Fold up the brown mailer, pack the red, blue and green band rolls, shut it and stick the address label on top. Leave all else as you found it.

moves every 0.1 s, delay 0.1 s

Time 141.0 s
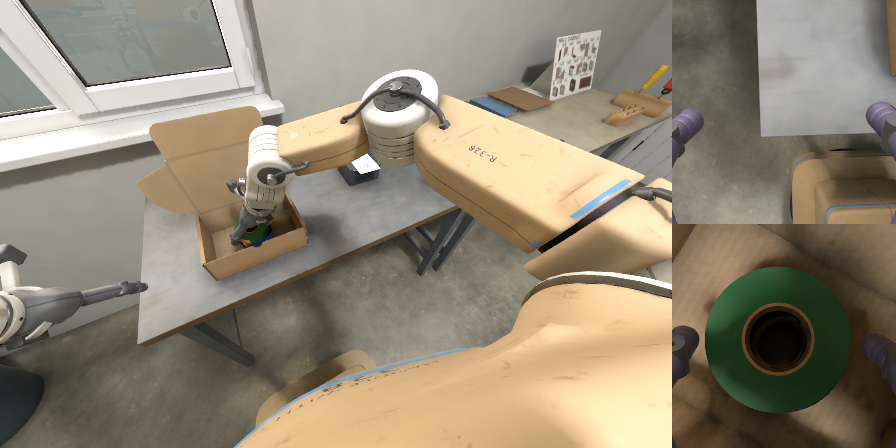C550 R447618348459587528557500582103t500439646i500559647e526534325 L403594287478587544589500545103t500560646i500441647e380511229 E473550

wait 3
R503480495 L500500507504488490500t500489500i500512500
R505462491 L498501514508476480500
R506452489 L497500518511470475500t500491500i500511500
R509453490499501501500t500509500i500495500 L499500519511470474500t500495500i500512494
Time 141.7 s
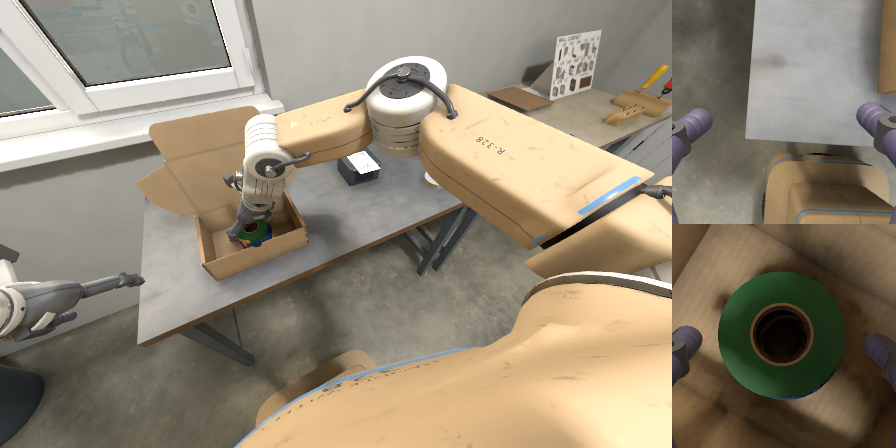C550 R448609346459587529557500582102t500440646i500559647e528526326 L402595290484587546576481563083t500550646i500451647e376515225 E473550

R521460495492508508500t500515500i500489500 L501499521511470474500t500496500i500512490
R534469500484516516500i500489500 L502499522511470474500t500495498i500513485
R540474503479520521500t500506500i500489499 L503498524511471475500t500493494i500504493e495513495
R539474503478520522500t500502500i500488493 L503498525511471475500t500492491i500503494
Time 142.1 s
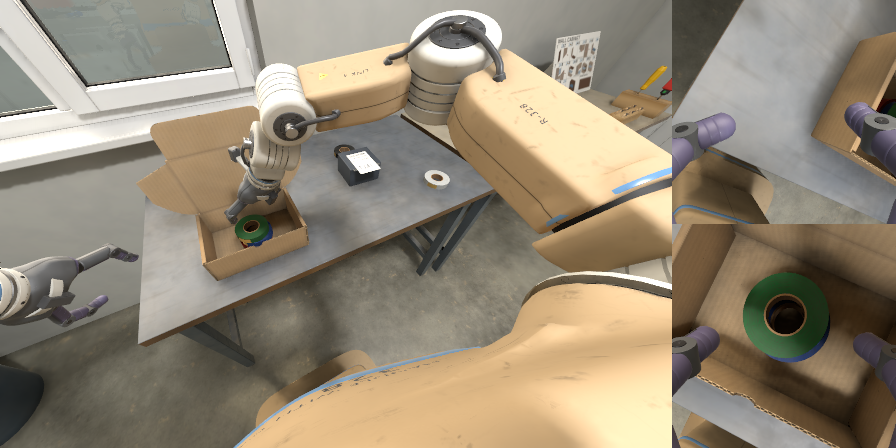C550 R457594345450584523567520571078t500454646i500549647e549522334 L403595300494584555530450581061t500544645i500467635e374522222 E473550

R531470505478520522500t500502499i500488489 L502497525511471475500t500491489
R522467509478521521500t500505495i500489486 L502496525511470474500t500496494
R508465514478521521500t500507491i500496493 L502494527512470474500t500498497
R495467517479520521500t500510488i500497495 L502493529512471475500t500499497
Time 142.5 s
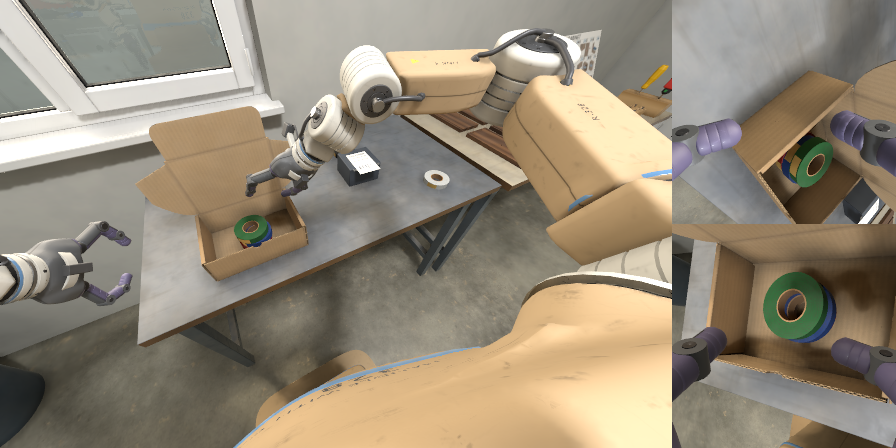C550 R467582348432571517571559538058t500458643i500533634e571527337 L403595311497576565475437573051t500535634i500468631e373527223 E473550

R486467519479520522500t500504494 L501492529511471475500t500497496
R481466520479521522500t500501497i500499498 L500491531511470474500t500498501i500504499e506509517
R479465519479520522500t500500499 L499490531511470474500t500501502i500500499e507509519
R478465518480520522500t500502497 L499489531511471474500t500499500i500501500e509509520
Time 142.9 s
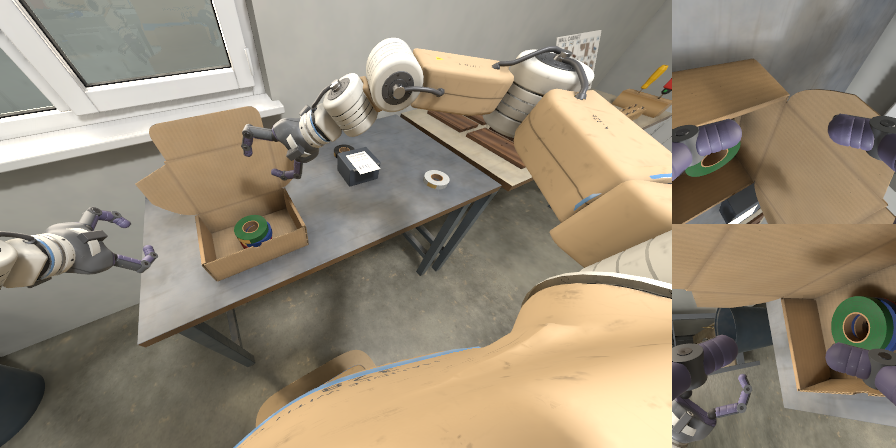C550 R461568356418554520554584497051t500464634i500532631e573532337 L402592324493567574427446542047t500533633i500469631e375531230 E473550

R478464519480520521500t500503497 L498488531511471475500t500499497i500499500e511508523
R478465518481519520500t500502501i500495498 L496488530510472476500i500499500
R486476511488513514500t500500501i500500499 L498492519507482484500i500499500
R495491503t500501498i500501500 L500496507503493494500
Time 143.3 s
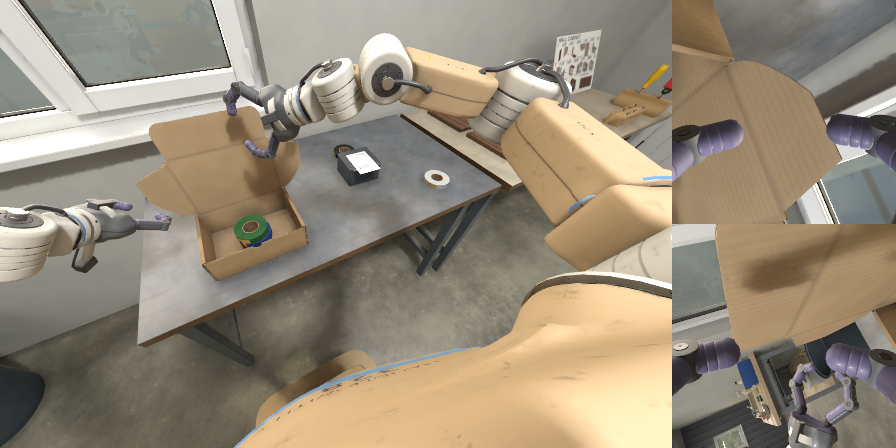C550 R451554364412536530524589461046t500467633i500530630e568535337 L401587337485560579404473502047t500532631i500469630e379534237 E473550

R500497498500501501500
R501499498500500500500
hold
hold
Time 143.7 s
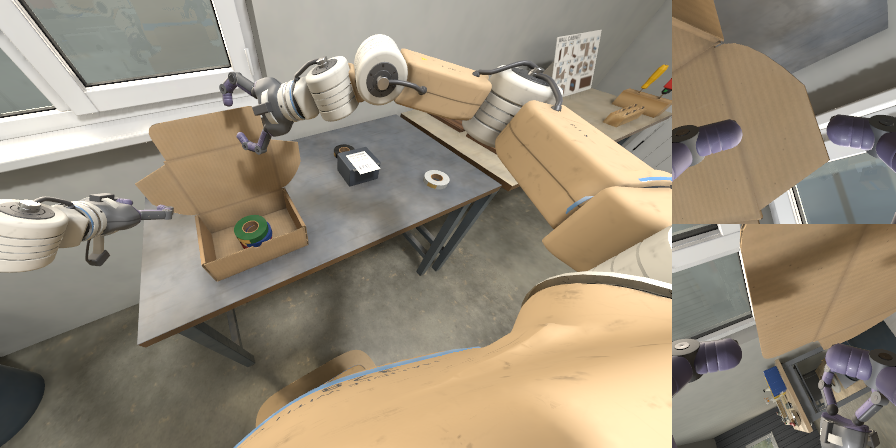C550 R451553364412535532521589459047t500468630i500532630e568535337 L401587338484559579403474499047t500532630i500468630e379534238 E473550

hold
hold
R500498498
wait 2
R501499499
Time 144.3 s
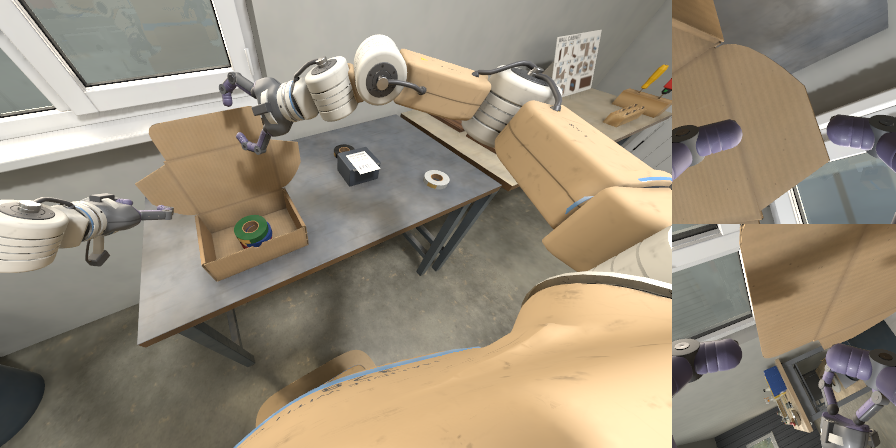C550 R451553364412535532521589460047t500468630i500532630e568535337 L401587338484559579403474499047t500532630i500468630e379534238 E473550

hold
R495501510
R484503531499500500500
R482512535
R490524519
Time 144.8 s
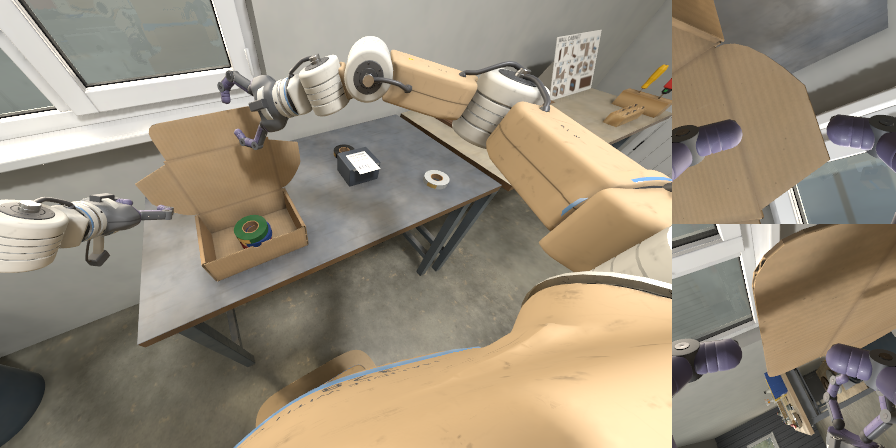C550 R446555374412536531521589459047t500468630i500532630e561536337 L401587338484559579403474499047t500532630i500468630e379534238 E473550

R500527501510501504500
R505518491525501512500
R507512488532500517500
R507512490530500516500
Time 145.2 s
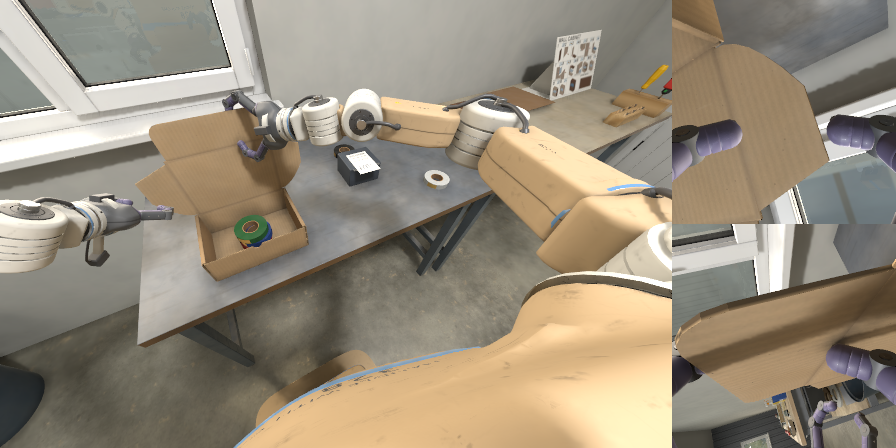C550 R446563372409515537509598483048t500467630i500531630e566550336 L401587338484559579403474499047t500532630i500468630e379534238 E473550

R506515493523499513500
R504518495516499508500e496526492
R503524497510499505500t500504499i500503502e494521493
R503528498507499503500t500508499i500503502 L501499500
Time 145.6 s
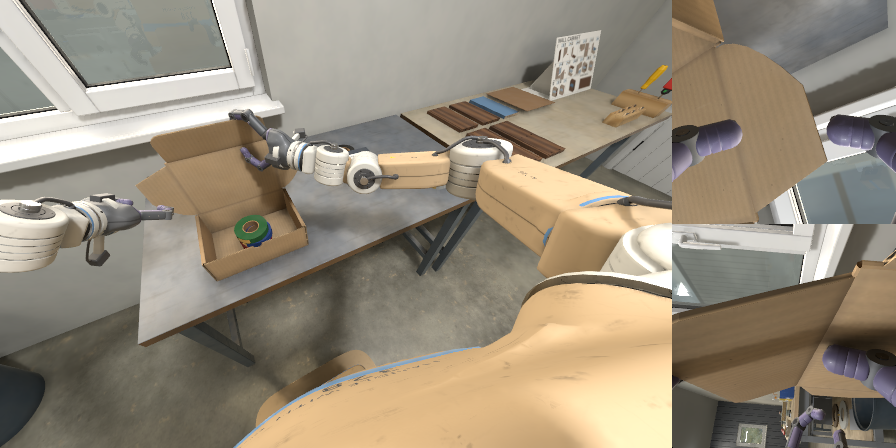C550 R447568371407494537496600508055t500460631i500531630e566561334 L400587338484559579403474499047t500532630i500468630e379534238 E473550

R502529498504499502500t500511499
R502522498503499502500t500510498
R502521497t500511497i500500499
R501519497501500501500t500511497
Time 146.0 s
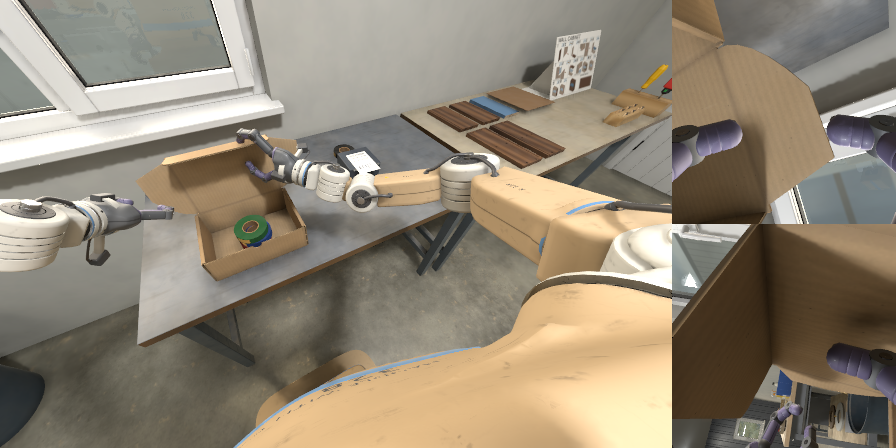C550 R448577370407490536494599512050t500465631i500532631e565567331 L401587338484559579403474499047t500532630i500468630e379534238 E473550

R501514498
R501508499
R507492494492504501500
R517472483479510503500
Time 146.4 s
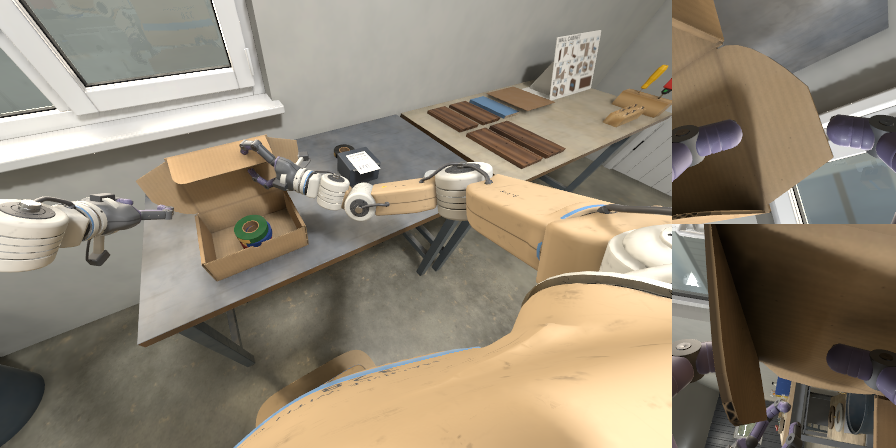C550 R448579369408490538493599509046t500470630i500532630e565569330 L401587338484559579403474499047t500532630i500468630e379534238 E473550

R533464477470515505500t500504499
R547473477467516506500t500501500
R556486480465517506500t500499501
R557494484466517506500t500498501e537486498
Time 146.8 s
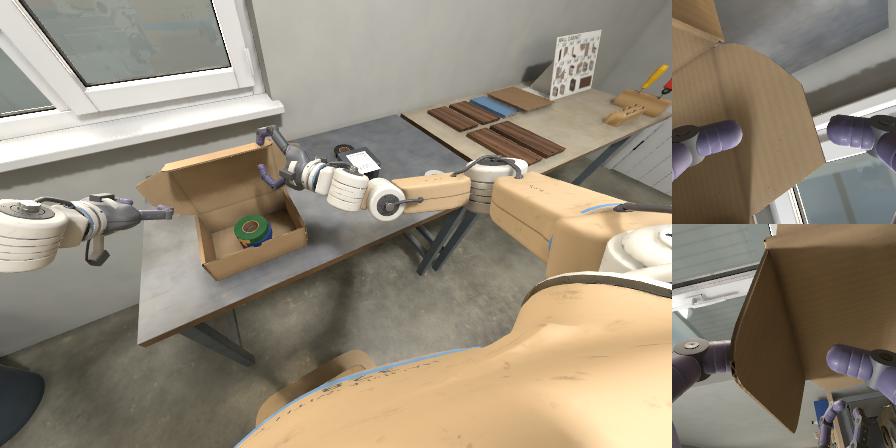C550 R466569361419507558484593467043t500472630i500532630e580566330 L401587338484559579403474499047t500532630i500468630e379534238 E473550

R552500490467516506500t500497501e534478499
R541505499471514505500t500496500
R534510507473513505500
R520518520472514505500
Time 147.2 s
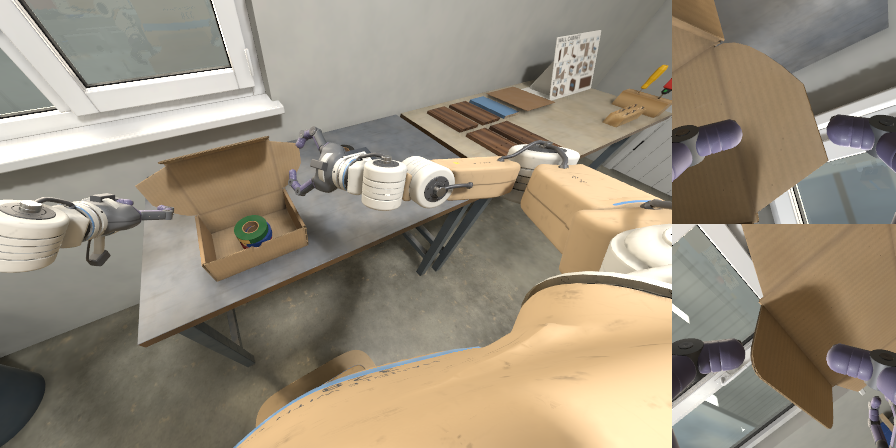C550 R483572360430528566467570437047t500469630i500532630e591557330 L401587338484559579403474499047t500532630i500468630e379534238 E473550

R504526533468516505500
R492531543465518504500
R488531543464517504500
R492520527475512503500
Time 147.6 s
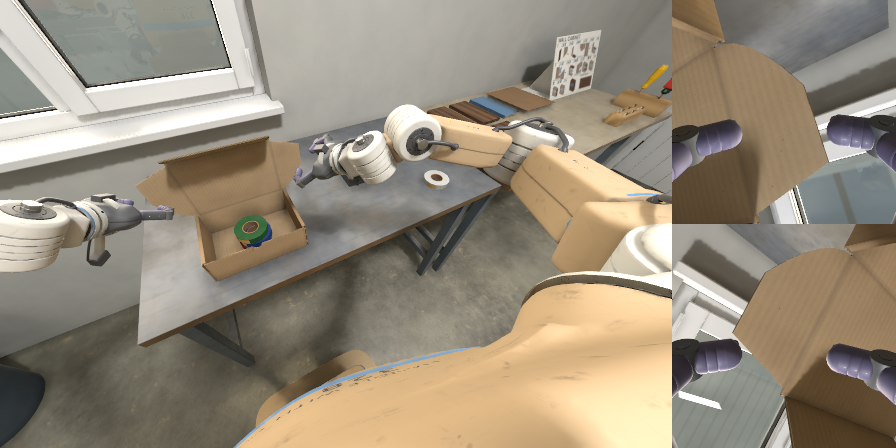C550 R483585376442553562447533422047t500468630i500532630e580552335 L401588338484559579403474499047t500532630i500468630e379534238 E473550

R497507510
R500500500
hold
hold
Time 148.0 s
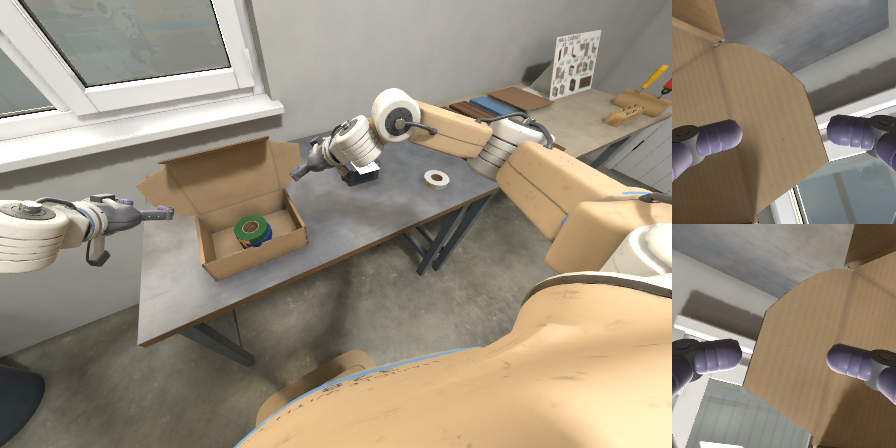C550 R482587379445558559443525422047t500468630i500532630e576552335 L401587338484559579403474499047t500532630i500468630e379534238 E473550

hold
hold
R500498498
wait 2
R500499499
hold
R496500506500499499500 L497499506500500501500
R487501525502498497500 L488500524500502503500
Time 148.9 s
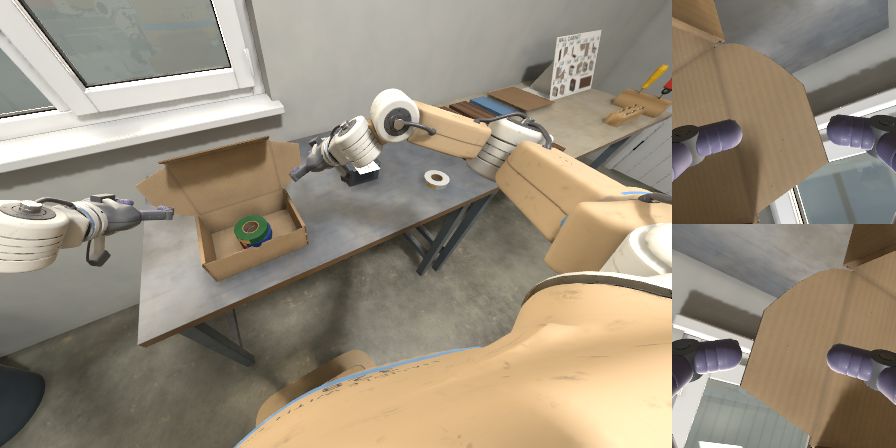C550 R481587379445558559443525422047t500468630i500532630e576552335 L401587338484559579403474499047t500532630i500468630e379534238 E473550

R477501532503498496500 L488501536499503504500
R471500514e469495503 L505500531
R473497493500504502500 L521497518502496498500
R484495486496515509500 L521494505505485492500
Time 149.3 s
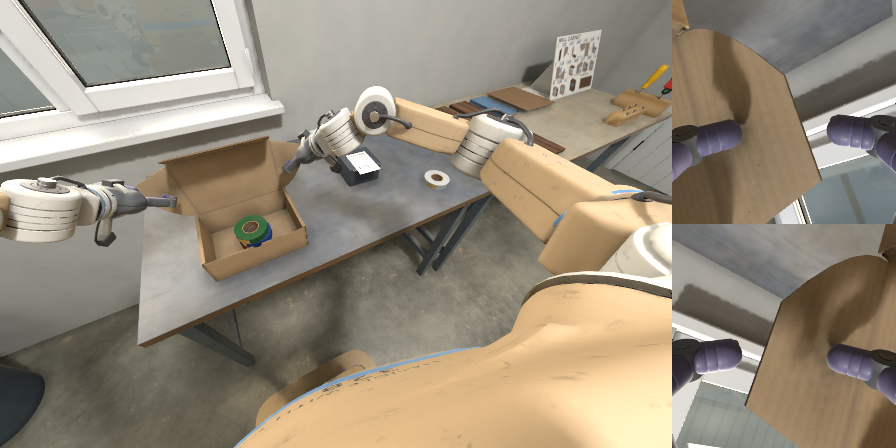C550 R472588387446559559446529421047t500468630i500532630e565550336 L400588350484559579404471502047t500532630i500468630e385535246 E473550

R492494487492524513500 L514493499506476486500
R497494491491527514500 L509494497506473484500
R496493491491527515500 L509494498507473484500e522505522
R493493490491526516500 L512494499507474483500
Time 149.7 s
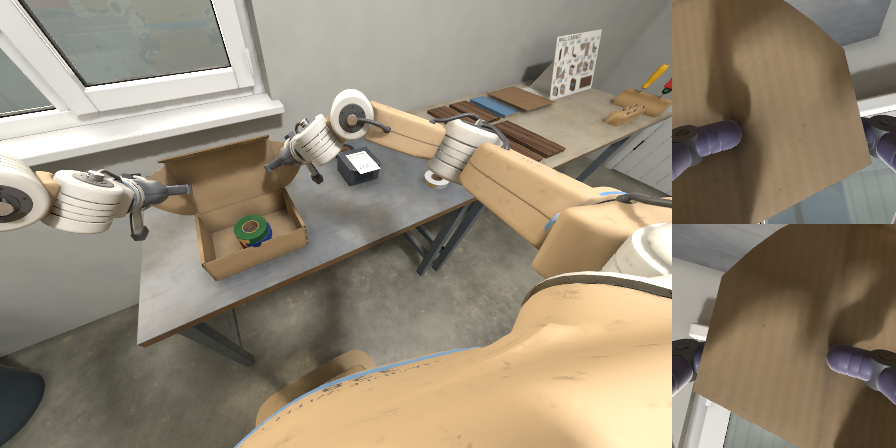C550 R469586383454558568423513437048t500468630i500532630e557553335 L404586351472557577404488474048t500533630i500468630e390538252 E473550

R490493488492523516500t500501500i500499500 L515493501508477484500t500499500i500501500
R488494488493518514500t500504500i500495500 L516494502507482486500t500496499i500505499
R487495488494514512500t500508498i500491498 L517495503506486488500t500491498i500509497
R487497489494512511500t500512497i500488496 L516497504505488489500t500488497i500513496
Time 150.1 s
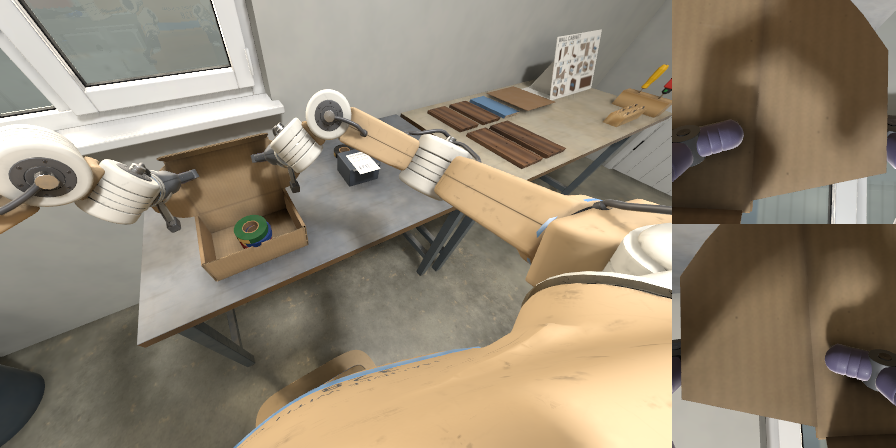C550 R465584380465557574407485467047t500466631i500529630e543559330 L410584351460557572419515444047t500535631i500471630e401541261 E473550

R489497491495511510500t500508498i500493498 L513497504505489490500t500492498i500507498
R491496492496510510500 L512497503506490490500
R492497492496509510500t500502499i500502501 L511497502506490490500t500498500i500498501
R493497493496509510500t500504499i500498500 L509498501505491491500t500496499i500501500
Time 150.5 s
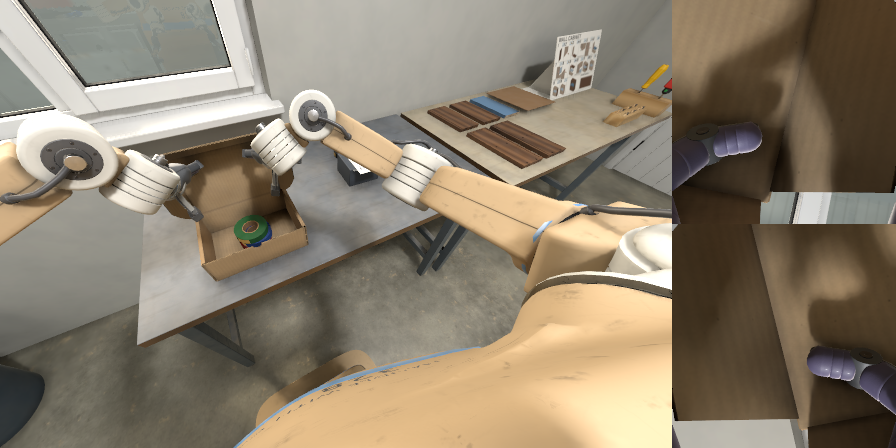C550 R462584377468558575406472482032t500472629i500520627e538561327 L414583353458558570430528435032t500528629i500480627e405542264 E473550

R494498494497505507500t500502499i500501500 L508499501503495494500t500498500i500499501
R497500494501497499500t500504499i500498499 L506501499500503501500t500496499i500502499
R499502494505489493500i500498499 L505502497498510507500i500502499
R501502494507486491500t500511497i500490498 L504503496497514511500t500489497i500510498
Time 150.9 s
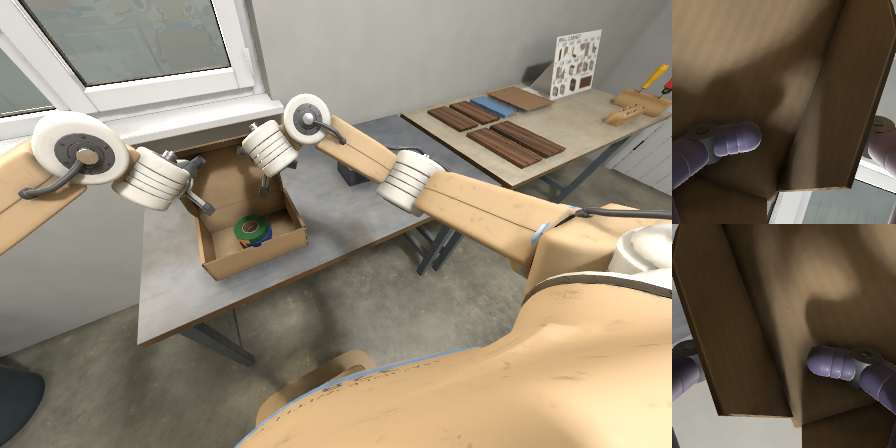C550 R459583376468558575407464488031t500473629i500520627e537562326 L416583353458558570436536432031t500527629i500480627e408544265 E473550

R501502494506485490500 L503502496496515511500
R501502495506485490500t500510497i500492498 L503502496496514511500t500490497
R501501495507485490500t500509497i500494499 L503501496496514511500t500491497i500506499
R502501495507485490500t500508498i500495500 L503500496496515511500t500492498i500505500
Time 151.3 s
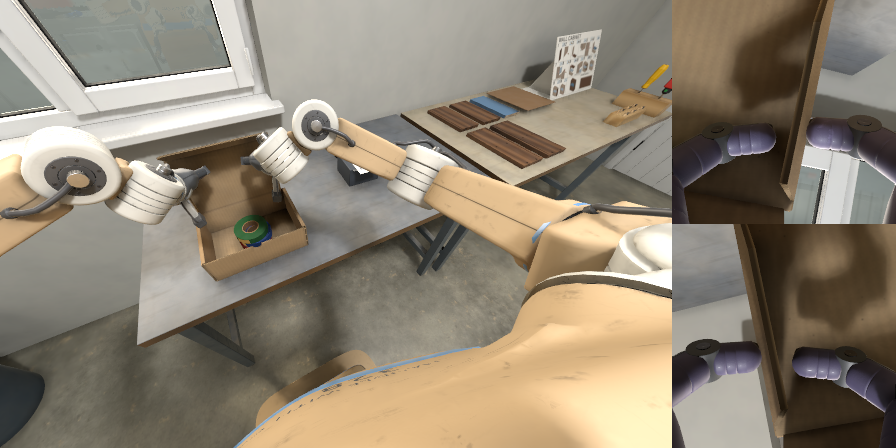C550 R460585374460556573408480465013t500481628i500511625e544559330 L417585352464555575418520446013t500519628i500489625e402542261 E473550

R501500496507485490500t500508498i500495500 L503500497496515511500t500492498i500505500
R500500496506485490500t500508498i500495500 L503500497496515511500t500491497i500505499
R501500495506486492500t500509497i500495499e513488506 L503500496497513510500t500491497i500505499
R502499491504490496500t500510497i500494498 L505499493499510507500t500490496i500506498
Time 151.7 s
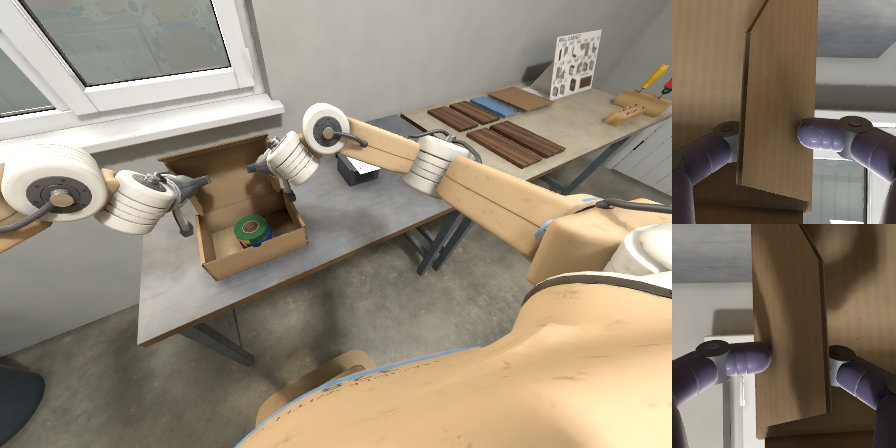C550 R460586373454554570415496447006t500484629i500507626e549556333 L417585351470554579407504463006t500516629i500493626e396540258 E473550

R505500486504492500500 L509500488502508504500e490499491
R508504477505491503500 L514505480505509502500i500506497e483501486
R512510470506489504500i500493496 L517510473507511502500
R514517468506487505500t500510495i500493495 L517517470508513502500i500507496
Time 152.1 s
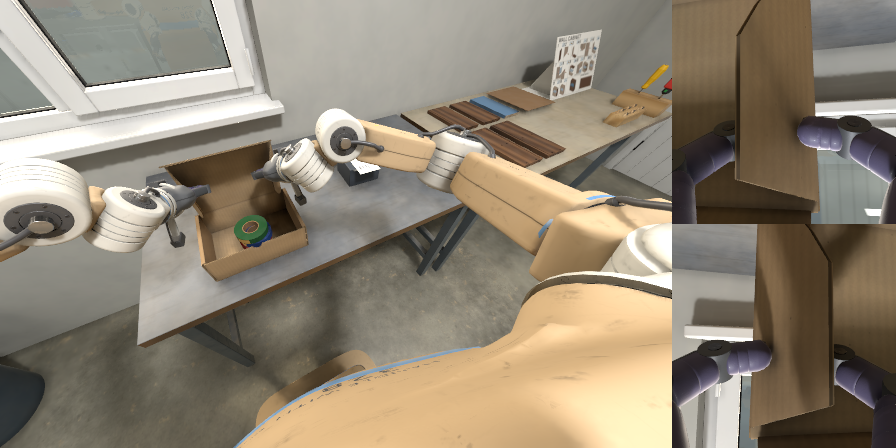C550 R464587368446549568421500438006t500484630i500507628e560557334 L420587346476549584404500473006t500516630i500493628e390540252 E473550

R514521470506487506500i500492494 L515522471509513501500i500508494
R513524475506490506500 L512525475508509501500
R512526480506494506500t500509496i500491493 L508526478508505501500t500491497
R510527485505496505500t500508497 L506527483506503501500e509511509
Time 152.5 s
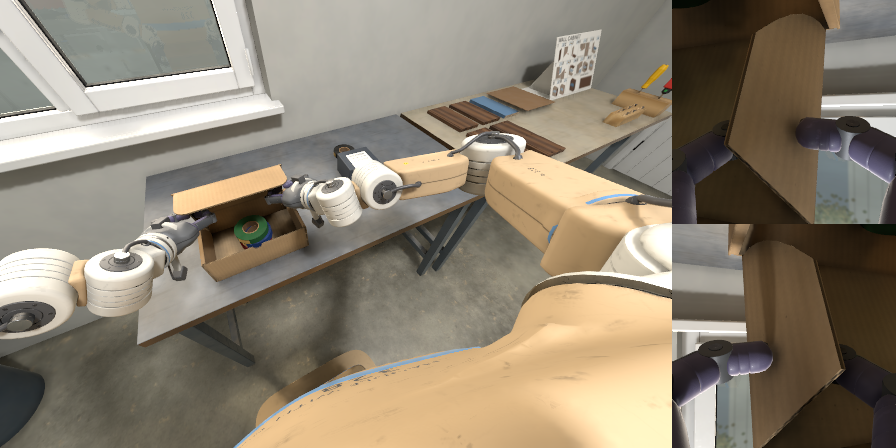C550 R469595358434539564430500429005t500486629i500508629e573558334 L425595336486538591401500485005t500514628i500492629e385542246 E473550

R508527488t500506498i500492494 L505526487t500494498i500508494e509523507
R505519491502499501500t500502500i500497498 L503519491502501500500t500498500i500503498e505524501
R504509495t500498501i500501501 L501509494t500502500i500499500e501517497
R503501497t500496500i500504500 L499501495t500504500i500497500e498510495
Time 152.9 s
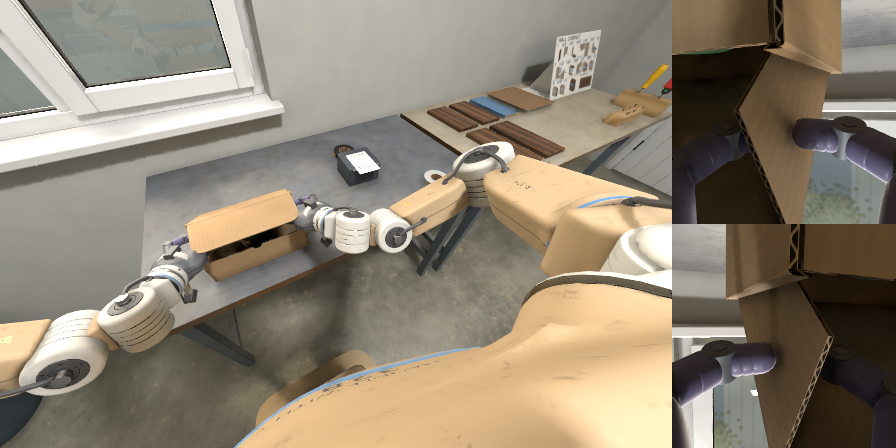C550 R472605354432535564431499428004t500487628i500507629e572563332 L426605331487535593401501486004t500513628i500493629e387550247 E473550

R504499498501499500500t500495500i500505500 L498499495t500505500i500496500e496507493
R508499493500496500500t500497500 L500499488500504501500t500503500e492507488
R513498486499492499500t500498500 L504498481499508501500t500502500i500497500e486505480
R518497478498487497500t500498500i500505501 L507498473496513500500t500501501i500494501e478499468
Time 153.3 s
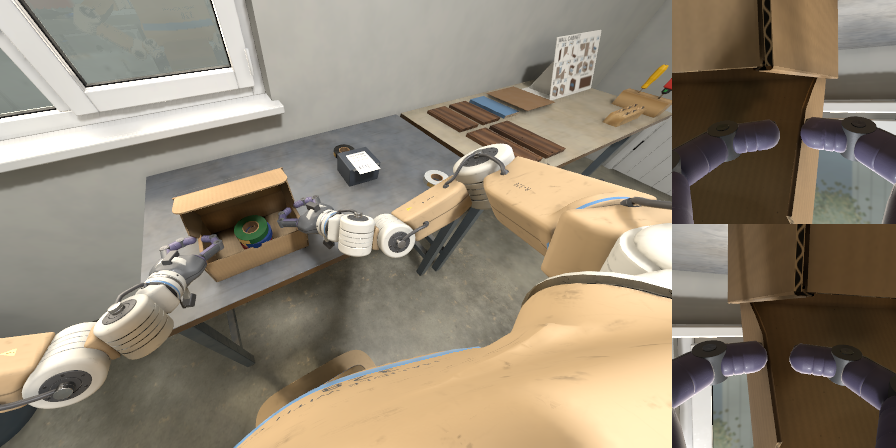C550 R474605352430535562434499425013t500482629i500512629e576562332 L426605328491535593400500490012t500518628i500489629e384552242 E473550

R521496474497481495500t500499501i500506501 L508497468494519500500i500494501e473491458
R528495476495476491500t500497501i500509501 L502495463490524501500t500504501i500491501e469474447
R537495480493473486500t500497501 L494495458485527503500i500493501e471463441
R532497488494480487500 L491497467487520502500e483472457
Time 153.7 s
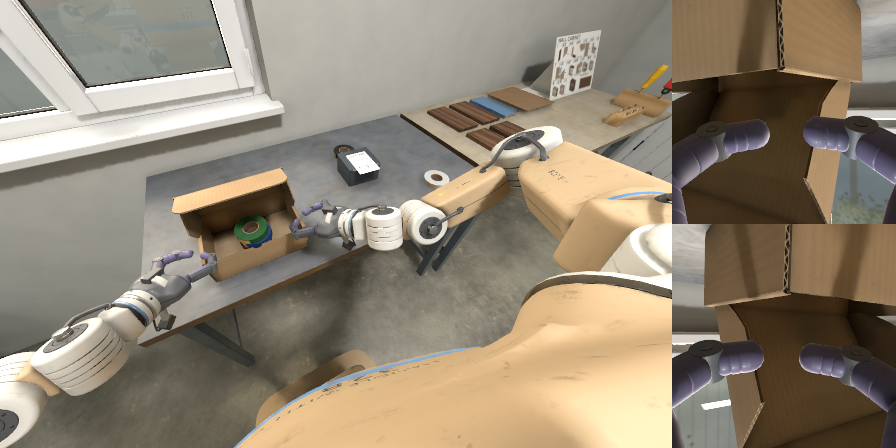C550 R482604344420542543453500412021t500480629i500518630e589552332 L429604317511542590401499513020t500520629i500483630e375548228 E473550

R517499495 L494499483
R504500499 L498500496497503500500
hold
hold
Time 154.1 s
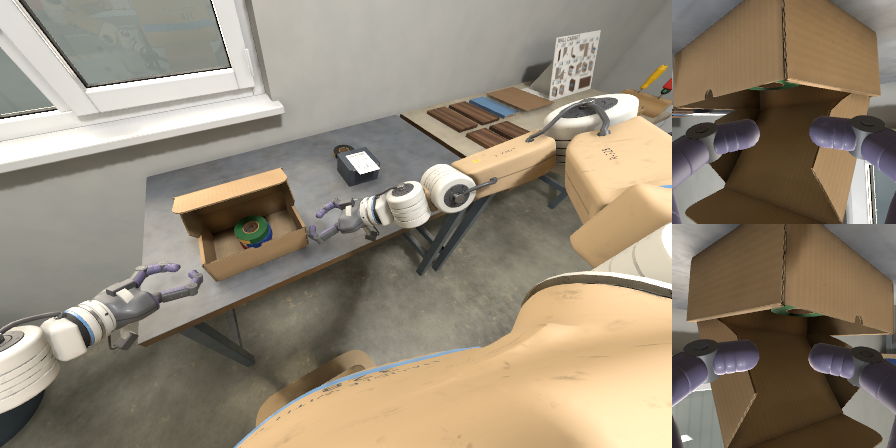C550 R490604341419553526469500405028t500478630i500522630e598542330 L427604308526553581405500530028t500523630i500478630e370541217 E473550

R507474498501498498500t500497500i500503500 L499500504496515504500t500498500i500502500
R514448497501495496500t500489503i500515507 L496501510492529507500t500497499i500503499
R517435498503489492500t500485510i500521516e518449487 L493500514490536509500t500496500i500504500
R514438502504485488500t500482515i500517514 L492500515489536509500t500498500i500503499
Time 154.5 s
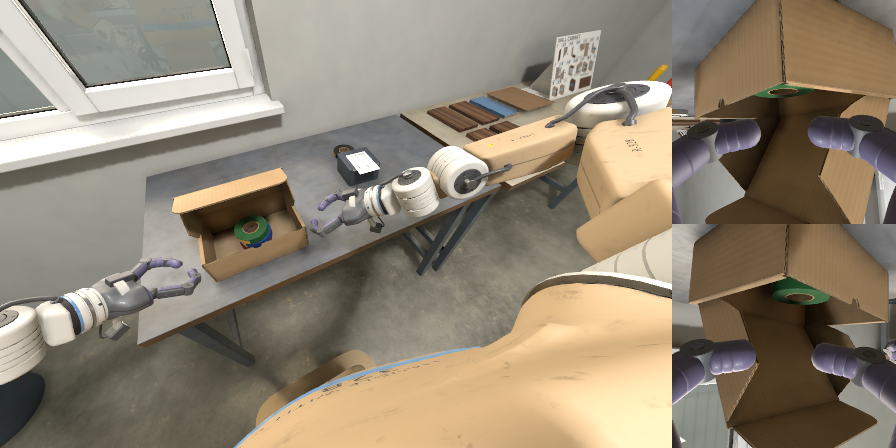C550 R493591340420555523474502404043t500471632i500530635e604530327 L426605311542560568416497554024t500521629i500480630e372534222 E473550

R500444512505483485500i500509508 L492500516489537509500t500497501i500503501
R483450521505483484500 L495500516489535508500t500501500i500502500
R467460528506482484500t500498502 L503507514493522505500t500497498i500506497
R458469530506482485500 L511515512t500499499i500502499
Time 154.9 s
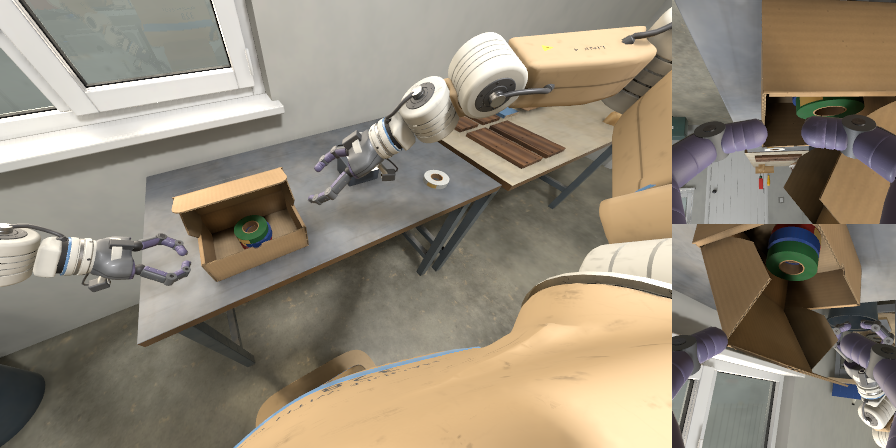C550 R491570345429569509499512401071t500456646i500544646e592512328 L424606317559574533452500588019t500519630i500483630e382528242 E473550

R452476528506482485500e416466505 L510519505500501501500t500496499i500506498
R449482522506483486500e409473496 L505514501t500500501i500500501
R445490511506483486500e402483487 L501507499t500498499i500504499
R443501498506484487500 L501503498t500501502i500496502
